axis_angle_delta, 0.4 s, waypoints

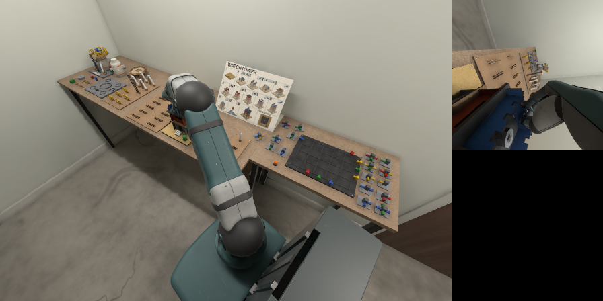R 773 -273 162, 22 -55 -81, 96 27 8, 0, tips 14 40 123, 23 53 125, 7 53 124. Base. Head -45 50. Camera -7 119 732, 46 -45 -77, -71 -71 0

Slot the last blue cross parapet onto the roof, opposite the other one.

position: 0.0 0.2 -0.3; rotation: 0.37 0.93 -0.07 0.5; thumb: 0.4 2.1 -0.9; index: -0.2 -1.0 -0.5; middle: -0.1 -1.0 -0.6
base: 0.0 0.0 0.0
